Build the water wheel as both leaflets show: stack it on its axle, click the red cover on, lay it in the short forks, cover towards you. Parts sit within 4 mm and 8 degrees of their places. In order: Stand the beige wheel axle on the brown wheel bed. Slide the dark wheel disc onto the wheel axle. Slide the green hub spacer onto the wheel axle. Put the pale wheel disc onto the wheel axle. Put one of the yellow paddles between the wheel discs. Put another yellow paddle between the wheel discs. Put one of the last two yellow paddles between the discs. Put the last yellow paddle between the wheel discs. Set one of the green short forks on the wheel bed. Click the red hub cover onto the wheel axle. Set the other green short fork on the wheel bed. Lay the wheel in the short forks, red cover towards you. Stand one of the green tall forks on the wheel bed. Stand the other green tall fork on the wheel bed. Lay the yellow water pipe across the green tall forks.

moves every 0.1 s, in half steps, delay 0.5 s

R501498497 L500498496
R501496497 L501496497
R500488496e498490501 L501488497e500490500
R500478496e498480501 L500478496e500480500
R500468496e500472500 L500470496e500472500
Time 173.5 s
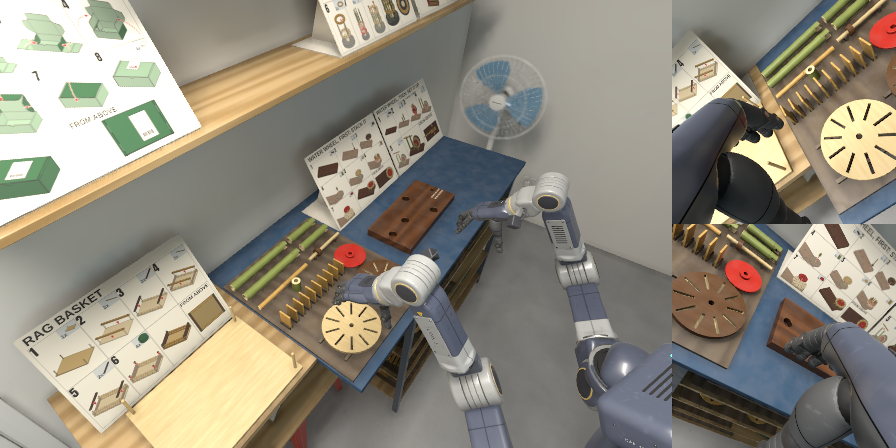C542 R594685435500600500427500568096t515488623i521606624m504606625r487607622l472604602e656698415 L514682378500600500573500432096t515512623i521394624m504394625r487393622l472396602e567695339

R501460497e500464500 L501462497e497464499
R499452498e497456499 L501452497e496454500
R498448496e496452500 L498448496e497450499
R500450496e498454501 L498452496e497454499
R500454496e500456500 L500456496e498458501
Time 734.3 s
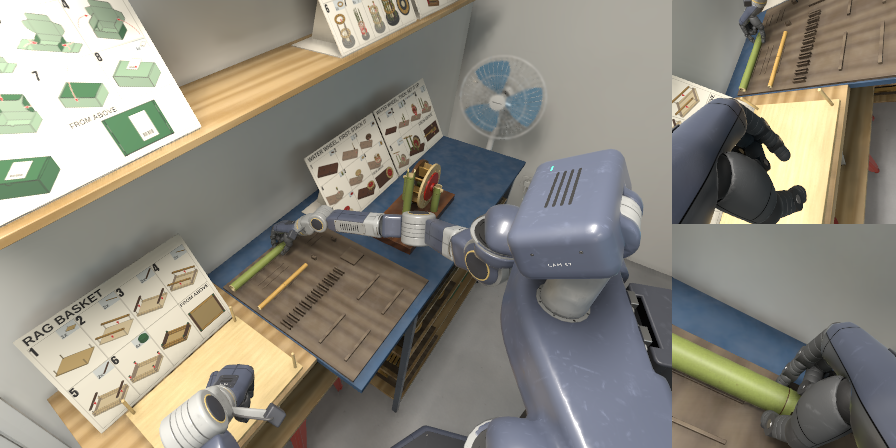C542 R446741484468594492423479560014t515524625i515564626m507543574r490540566l479539560e555684446 L453689330500600500498500400015t515474624i515432625m506457575r490460567l479461560e490666245

Rt500508499i501492498m500500497r500500497l500500498
Rt500508498m500500497r500500497l500501498
R501498497m500500497l500501498
R500488496503500496500m500500497r499501498l500501498 L498502501500496500500
R499474494508500494500 L494504501500490500500
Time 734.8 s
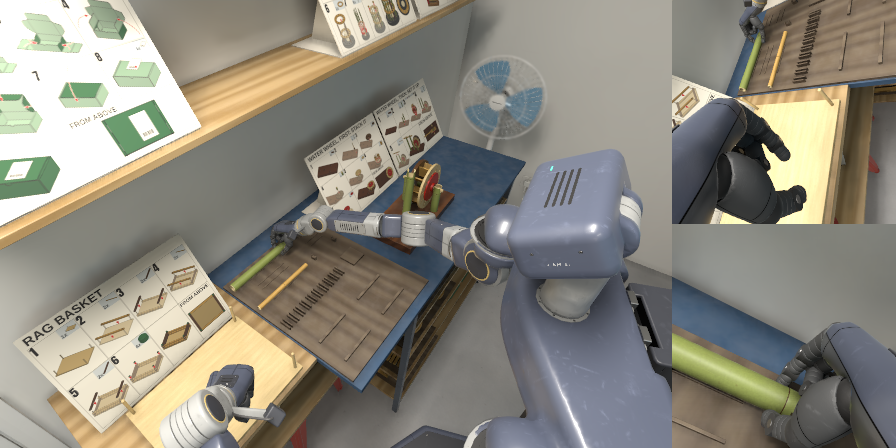C542 R446741484468594492423479560013t516525624i516563625m507544570r490540562l479540556e555684446 L453689330500600500498500400015t515474624i515432625m506457575r490460567l479461560e490666245

R497454493515500490500t500505499i500495499m500501499r500502500e494466516 L485510501500480500500
R495438489520500486500m500501501l500500501 L477514502500472500500
R494428487521500483500t501507498i501493498r500501501 L473516504500468500500
R494428487522500481500t501506499i501493498 L471518505501466502500
R493428486524500480500t501507499i501492498 L471518505501464502500
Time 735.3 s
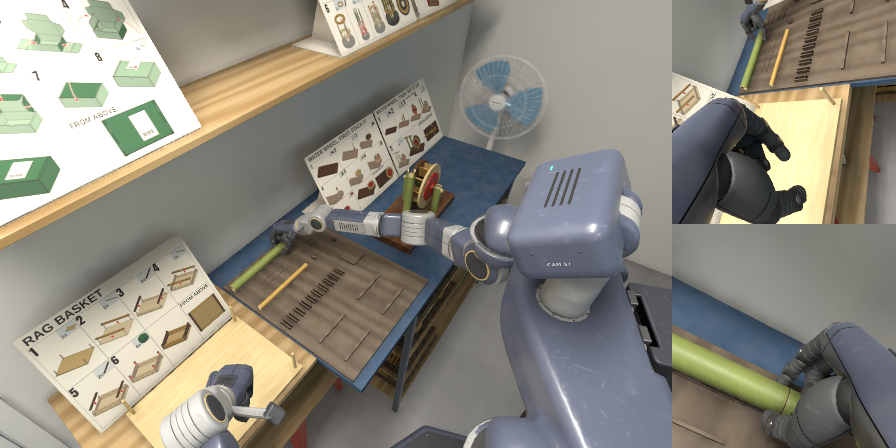C542 R445739484470595494423479560013t515525624i516563626m507544565r490540558l479541552e555684446 L452690330500600500500500400015t515474624i515432625m506457575r490460567l479461560e490666245

R490430483524500480500t501506499i501495499e466446503 L469518506501464502500e499498503
R489432481523500483500m500500501l501500501 L469518506500464500500
R488434479523500483500r500500501 L469518506500464500500
R484436476524500480500 L469518506501464502500
R481438474524500480500 L471520505501464502500
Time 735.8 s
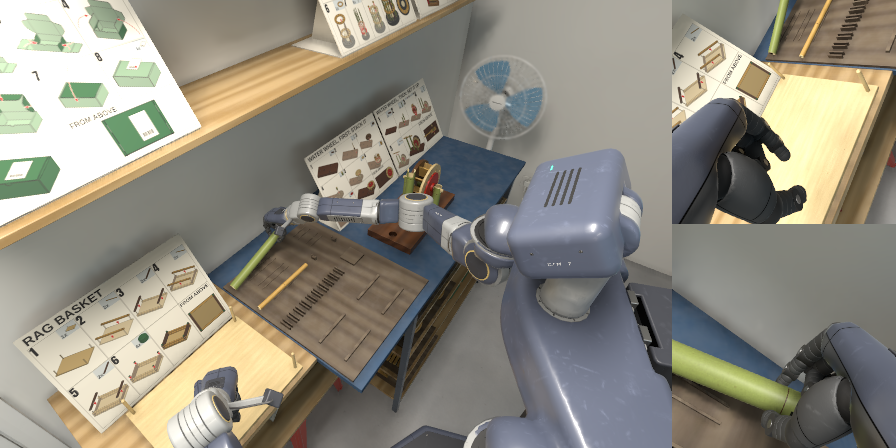C542 R444722482484598513420480556014t515525624i515563626m507545565r490542558l478541553e553673450 L445694331500600500529500404015t515474624i515432625m506457575r490460567l479461560e491667245

R482442471523500483500m499500501 L471520505501464502500
R481444469523500483500e447458468 L469518504500464500500e489496519
R481444469524500480500e446458461 L469518506500462500500e488496521
R481444469525498482500e450464460 L471518505501462502500e487498524
R485448465524492484500 L471518505501464502500
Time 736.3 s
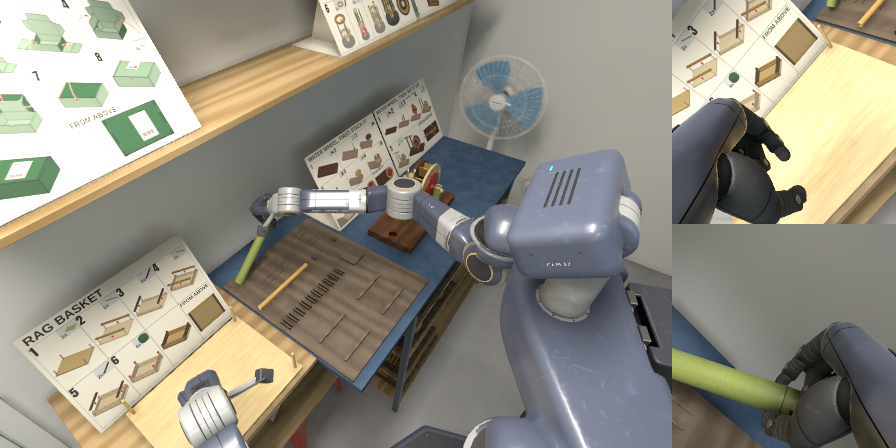C542 R440704478501594535416482551014t516525624i516563626m507544566r490542559l479541554e543660449 L436700333500600500560500420015t515474624i515432625m506457575r490460567l479461560e490667246

R493450457520486486500t500507499i500493498 L471518505500464500500
R503460454515480490500t500506499 L474516506500466500500
R509472454511474495500i500494498 L477514507500470500500
R517482457507470497500t501506499 L484510503498478501500
R520486457505468497500 L492506502499488503500
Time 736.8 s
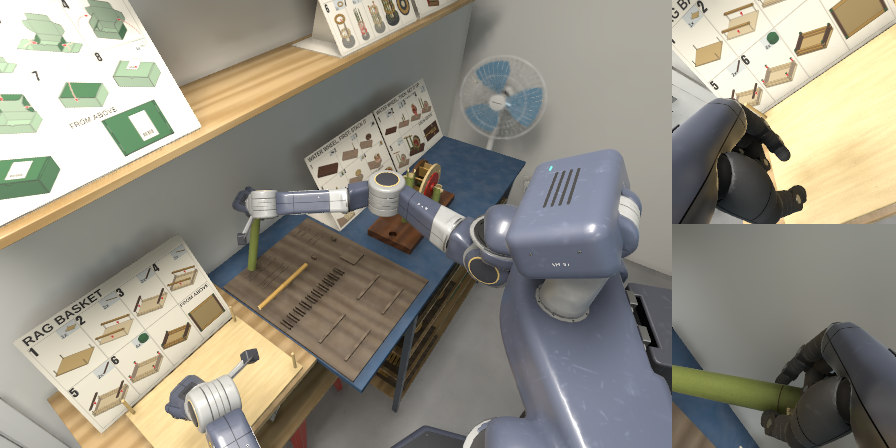C542 R435688470516582556413485546014t516525624i516563626m506544567r490542559l479541554e530649440 L427706335500600500584500446015t515474624i515432625m506457575r490460567l479461560e487667251

R520488457504468498500t501507499i501493499e534492526 L496502502501494502500
R519488456502466499500t500508498i501492498m500500499r500500499l500500499e536490525
R519490456502468499500t500509498i501491498m500500498r500501498e535496523
R520490457502468499500t501510498i502490497m500500497l500501498e531494519
R518490458504468498500t501509498r500501498
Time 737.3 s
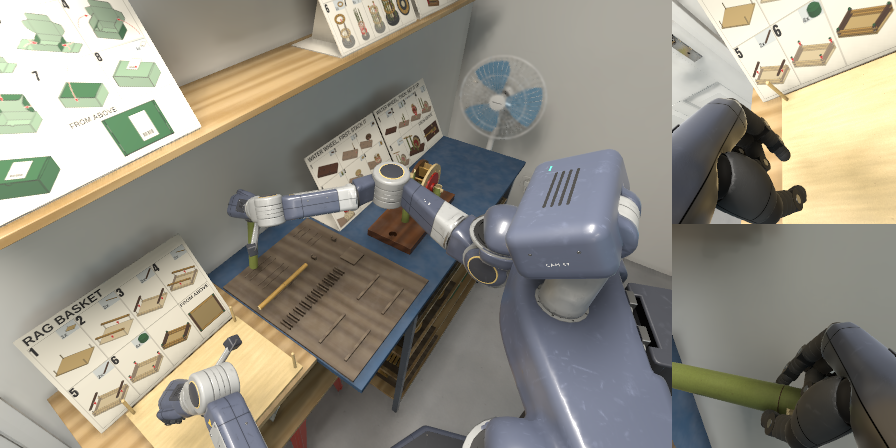C542 R436680458506573568403487523014t516525624i515563625m506544567r490542559l479541554e533644442 L420710336500600500596500471015t515474624i515432625m506457575r490460567l479461560e484668259

R519488460504468498500t501510498
R518488458502468499500t501509498i501492498m500501499l500500499
R518488458503468501500t501510497i501490497r499500499
R520488457504468500500t500507498i500494498
R520488459504468498500t500505499i500495499m500499501r500500501l500500501
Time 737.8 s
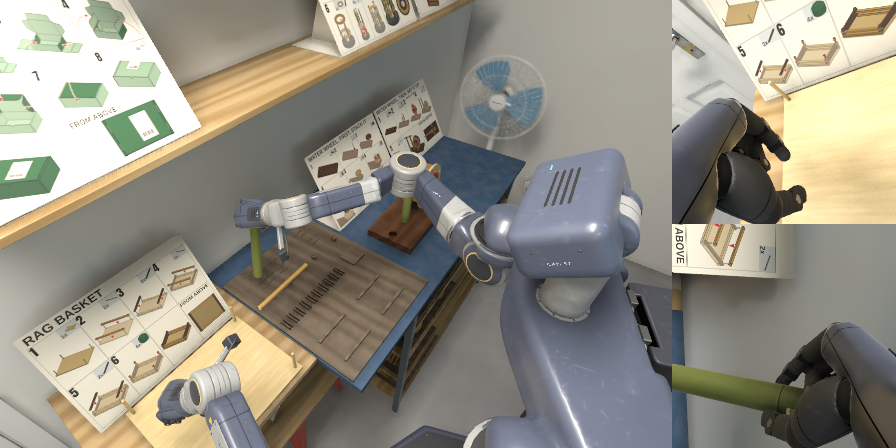C542 R440677447485571569401488491013t516525624i516563626m506544564r490543558l478541552e543641450 L419710336500600500596500472015t515474624i515432625m506457575r490460567l479461560e484668260

R519488460502468499500t500506499m500499502r500499502l501499502e523488507
R517488461502468499500i501494499m500499503e526486508
R517488461504468498500t500505499e523490507
R518488458504468498500r500500501l500500501e520486504
R518488458502468499500
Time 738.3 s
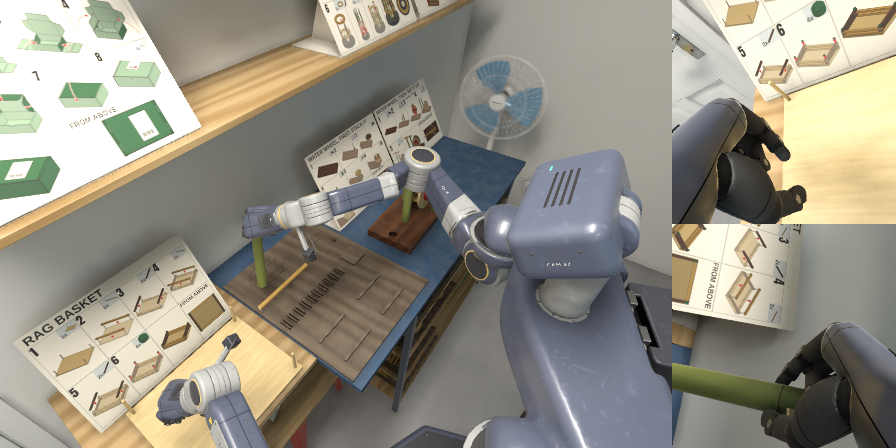C542 R444674435464568564409489460014t516525624i515563626m506545563r490543556l478542551e552641454 L419710336500600500596500472015t515474624i515432625m506457575r490460567l479461560e483668259

R519490460502468499500
R518490458504466498500e511506504
R517488461504466500500e507526506
R517488461504468500500
R517490461504468498500
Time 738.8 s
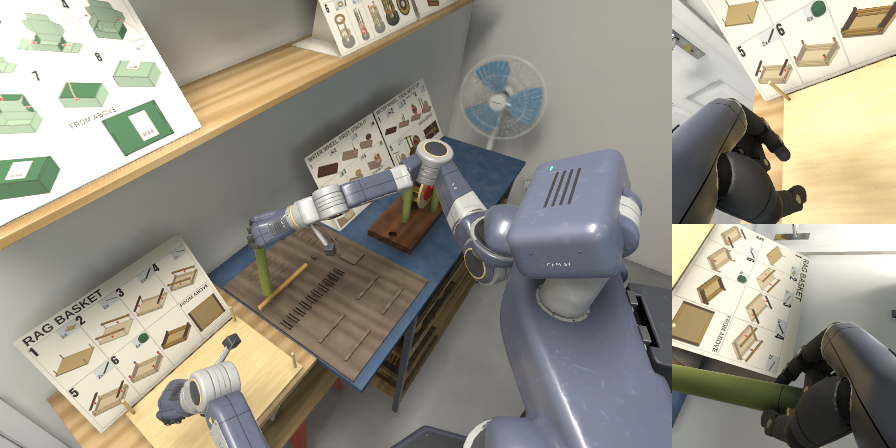C542 R448671423447567552426492434014t516525624i516563626m506544566r490542559l478541553e560637456 L419710336500600500596500472015t515474624i515432625m506457575r490460567l479461560e483668260

R516488459504468498500m500500501
R516488459504468498500t500507499
R517488461504466498500t500506499
R515488462502466499500e483528497
R515488462503468501500e483524497
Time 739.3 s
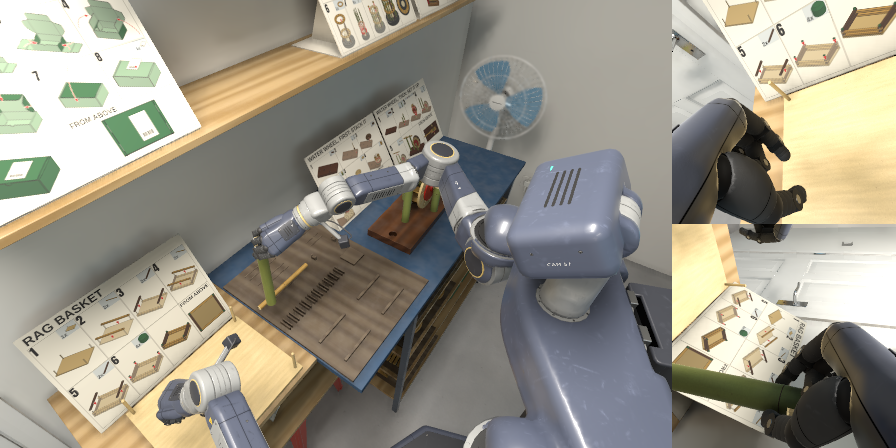C542 R452668412433565535450495414014t516525624i516563626m506544566r490542559l478541554e564639457 L419710336500600500596500472015t515474624i515432625m506457575r490460567l479461560e483668260

R514490464504472500500e480520496
R510492475502480499500e483512497
R506496484502488499500
R503496492
R504498498500498500500
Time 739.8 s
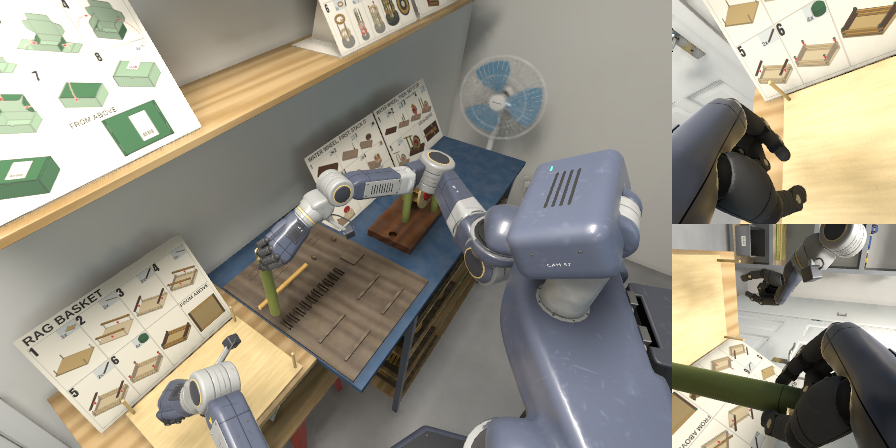C542 R456665400426566514479498402013t516525624i516563626m506544567r490542559l478541554e562646458 L419710336500600500596500472015t515474624i515432625m506457575r490460567l479461560e483668260

hold
hold
R502498499
hold
B499497496
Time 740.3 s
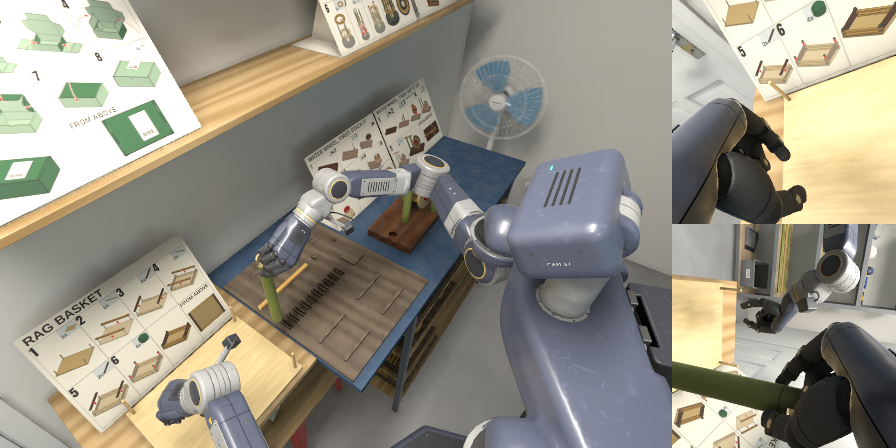C542 R457664395425565506493500400013t516525624i516563626m506544567r490542559l478541554e559648457 L419710336500600500596500472015t515474624i515432625m506457575r490460567l479461560e483668260

B497487485
B494474470
B490462457
B487452446
B486447439
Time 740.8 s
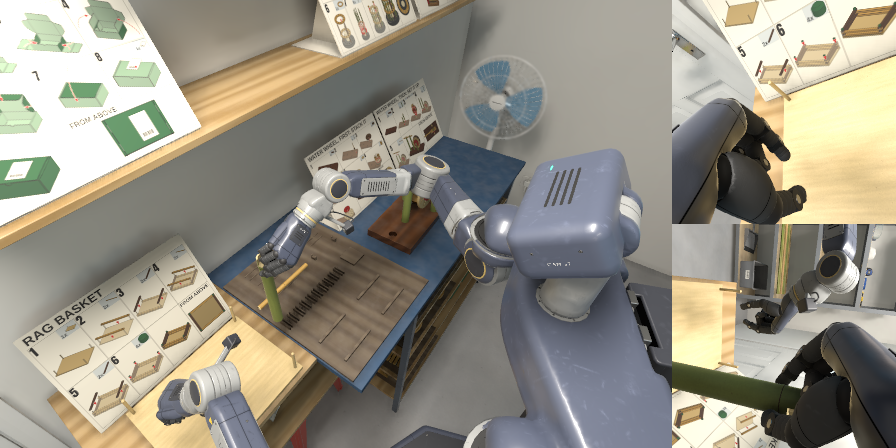C542 R457664395425566505493500400013t516525624i516563626m506544567r490542559l478541554e559649457 L419710336500600500596500472015t515474624i515432625m506457575r490460567l479461560e483668260

B485445436
B485447438
B487453445
B490462454
B493472467
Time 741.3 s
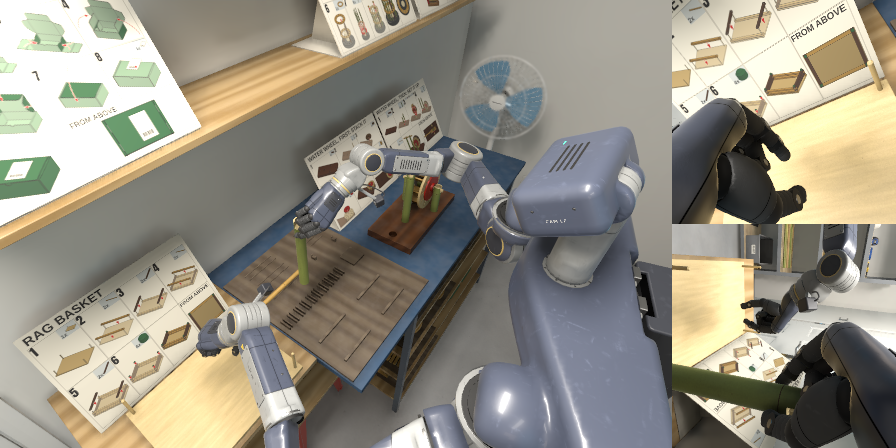C542 R480664431426566517478500402013t516525624i516563626m506544567r490542559l478541554e585649473 L433710379500600501591500458015t515474624i515432625m506457575r490460567l479461560e484668288

B496485482
hold
hold
hold
hold
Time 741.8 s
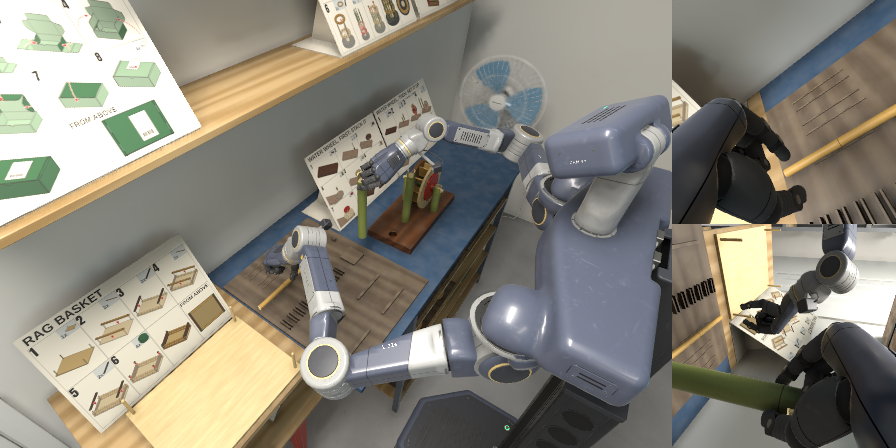C542 R520664474431565531458500409013t516525624i516563626m506544567r490542559l478541554e633649493 L463710432500600500580500440015t515474624i515432625m506457575r490460567l479461560e494668334

hold
hold
hold
hold
hold
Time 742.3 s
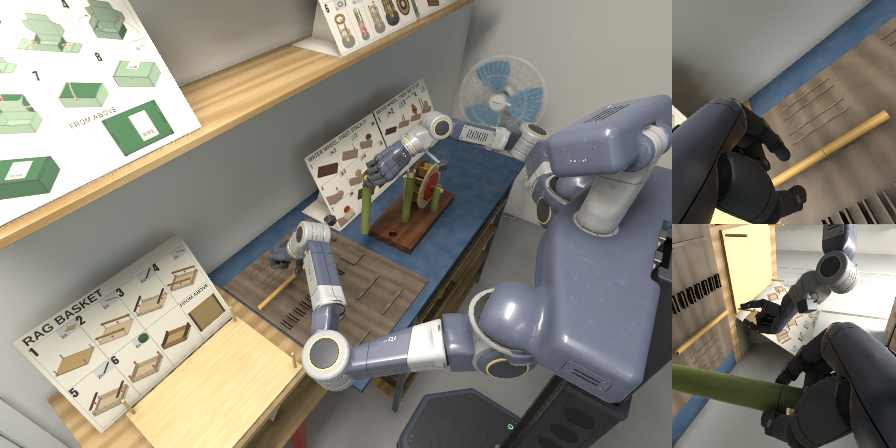C542 R521664475432566533457500410013t516525624i516563626m506544567r490542559l478541554e639648495 L464710435501600501579500438015t515474624i515432625m506457575r490460567l479461560e496668340

L496506502
L493514508
L484526517
L474540524
L468554526
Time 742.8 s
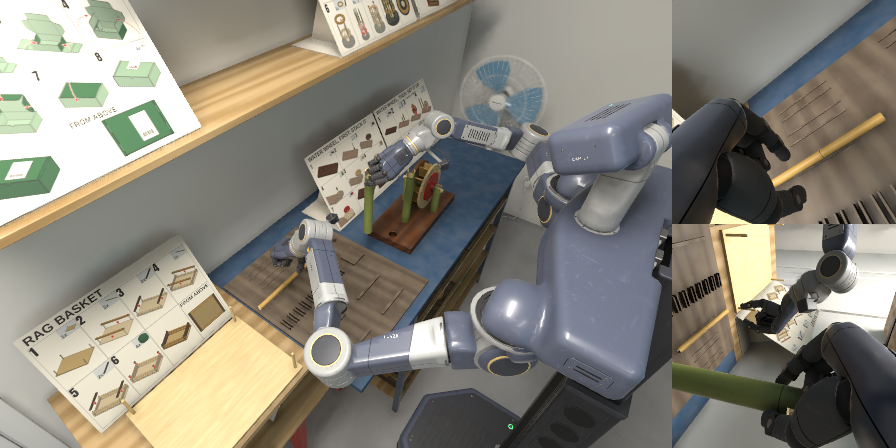C542 R522664476432565533456500410013t516525624i516563626m506544567r490542559l478541554e640649495 L465710436500600500579500438015t515474624i515432625m506457575r490460567l479461560e496668341

L466564527
L473562522e512516539
L481554516e510512531
L488536508
L495522503
